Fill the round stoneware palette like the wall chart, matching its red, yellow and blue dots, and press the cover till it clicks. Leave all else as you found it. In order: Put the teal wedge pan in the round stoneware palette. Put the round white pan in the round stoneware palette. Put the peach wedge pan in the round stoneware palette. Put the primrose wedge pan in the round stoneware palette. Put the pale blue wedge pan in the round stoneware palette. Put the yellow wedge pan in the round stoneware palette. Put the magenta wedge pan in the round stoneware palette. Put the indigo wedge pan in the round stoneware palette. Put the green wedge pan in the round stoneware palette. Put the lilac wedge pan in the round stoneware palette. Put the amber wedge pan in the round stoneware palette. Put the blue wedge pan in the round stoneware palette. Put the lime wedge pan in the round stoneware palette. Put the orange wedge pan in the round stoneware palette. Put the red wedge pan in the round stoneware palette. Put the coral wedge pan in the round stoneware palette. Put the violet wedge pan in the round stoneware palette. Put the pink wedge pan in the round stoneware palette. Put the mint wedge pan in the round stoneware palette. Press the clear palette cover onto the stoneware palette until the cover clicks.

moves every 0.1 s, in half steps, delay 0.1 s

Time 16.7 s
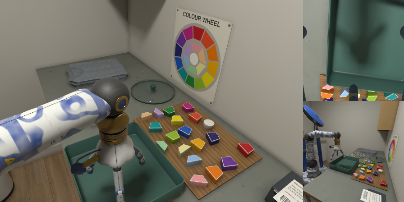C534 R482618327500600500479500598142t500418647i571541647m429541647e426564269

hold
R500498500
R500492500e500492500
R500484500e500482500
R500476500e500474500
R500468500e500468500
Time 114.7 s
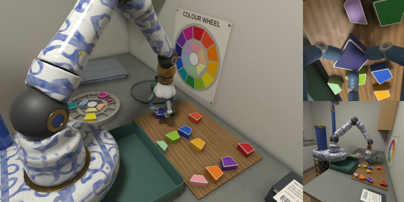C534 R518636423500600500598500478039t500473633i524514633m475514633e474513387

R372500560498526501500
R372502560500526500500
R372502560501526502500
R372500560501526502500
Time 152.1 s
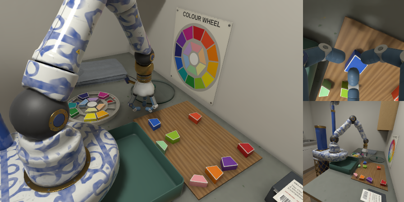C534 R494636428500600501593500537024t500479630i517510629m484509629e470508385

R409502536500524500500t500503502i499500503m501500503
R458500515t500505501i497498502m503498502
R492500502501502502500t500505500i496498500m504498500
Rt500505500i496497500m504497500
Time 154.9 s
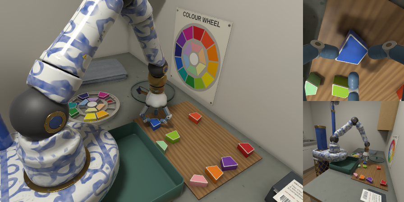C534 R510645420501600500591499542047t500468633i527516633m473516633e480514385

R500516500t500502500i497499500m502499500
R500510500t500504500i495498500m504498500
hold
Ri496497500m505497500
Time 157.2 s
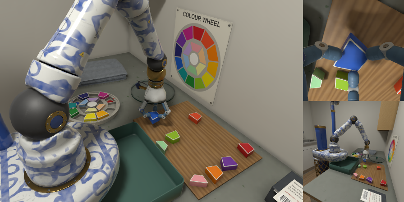C534 R508638421501600500592500540039t500473633i524514633m476514633e477510383

R388486544500526500500
R371492551500530500500
R368498553498532501500
R369502552498530501500
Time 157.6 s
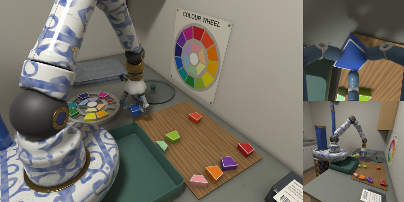C534 R485635430500600500597500522039t500473633i524514633m476514633e463508387

R368502553501530502500
R370502554501530502500
R371502551501532502500
R372502553500532500500
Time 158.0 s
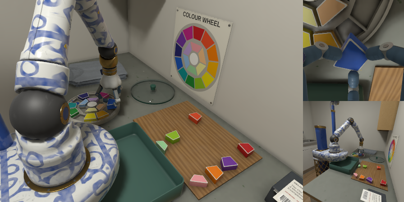C534 R457636442500600499600500500039t500473633i524514633m476514633e446509393

R369502552500530500500
R368502555501530502500
R371504551501530502500m509497495
R390512544501526502500
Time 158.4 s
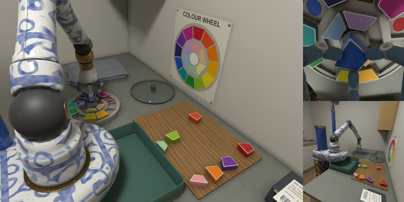C534 R433637452499600499598500480039t500473633i524514633m476514633e428515397

R409520536501522502500
R441520526500516500500
R465514515500510500500
R485506507
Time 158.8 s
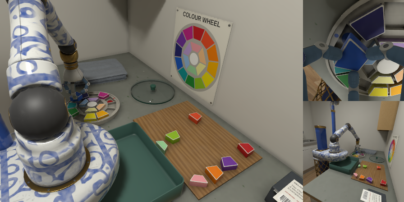C534 R413640461499600498593500464039t500473633i524514633m476514633e417524400

R496502501502500501500
R500500500
hold
hold
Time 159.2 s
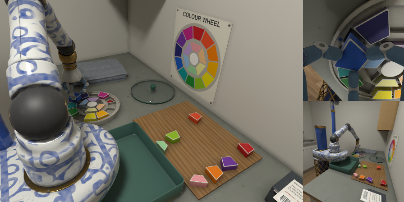C534 R412641461499600499593501463039t500473633i524514633m476514633e416525400

R500506500
R500514500502500499500
R500518500
R500516500
R500512500
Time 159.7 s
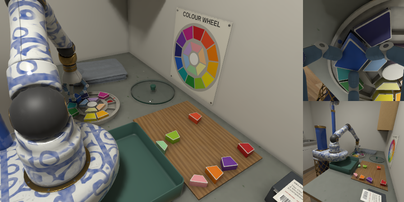C534 R412644461499600500593501463039t500473633i524514633m476514633e415526401

R500508500
R500506500
R500506500
hold
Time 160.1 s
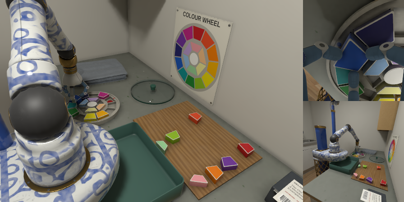C534 R412646461499600500593501463039t500473633i524514633m476514633e415528402

Rt500504498i490497495m509498496
hold
hold
R502504499
R502506499
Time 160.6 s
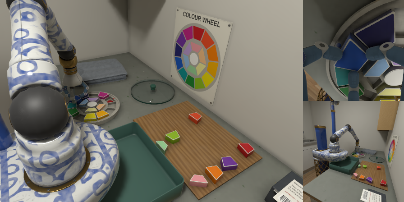C534 R412646461499600500593501463039t500473633i524514633m476514633e415528402

R500504500
Rt500503498i493497496m507498497
Rt500501499i497499499m502499499
R500496500t500499500i501500500m499500500
R500484500t500498500i501501500m499501500
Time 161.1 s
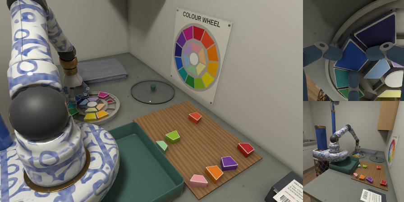C534 R412647461499600500593501463039t500473633i524514633m476514633e415529402

R503474497500502500500t500497500i502501500m498501500
R515472489500504500500t500496500i503502500m497502500
R536472481500506500500m498501500
R571470464500510500500
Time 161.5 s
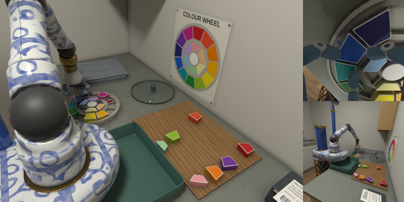C534 R413643461499600500592501462044t500470633i526515633m474515633e416525400

R603468446498516501500i501500500
R619474437498520501500
R623482436498520499500
R623488436499520498500
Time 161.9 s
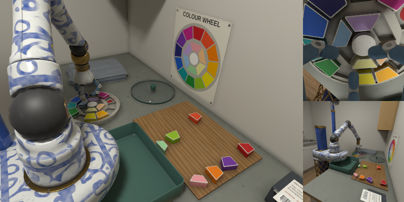C534 R432637450498600500588502452047t500469632i527516633m473516633e426515395

R625488435499520498500
R625488435498520499500
R624488433498520499500
R625490435499520498500
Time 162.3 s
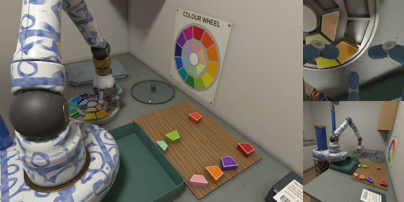C534 R457635437499600500580501440047t500469632i527516633m473516633e439507391

R623490436499520498500
R623492436498520499500
R623494436498520499500
R623504436500520500500
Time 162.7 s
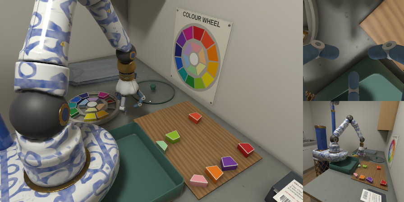C534 R483633423500600500571501429047t500469632i527516633m473516633e452504386

R623514436500520500500
R621524436499520498500
R616530440499518498500
R601534447499516498500
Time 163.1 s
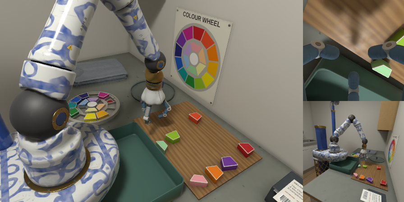C534 R509635409499600500559501420047t500469632i527516633m473516633e468507384

R583534456499514498500
R555528469499510498500
R534518481
R514508492
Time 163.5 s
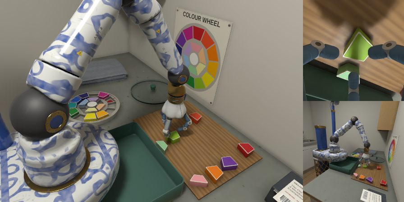C534 R527642399499600500551500414047t500469632i527516633m473516633e481513383

hold
R500500500
hold
R500502500500502500500
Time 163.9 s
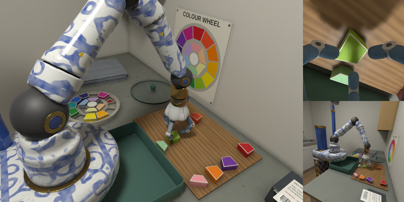C534 R529643398500600500551500414047t500469632i527516633m473516633e483514383

R500512500
R500522500
R500522500
R500516500t500502500i497498500m503498500
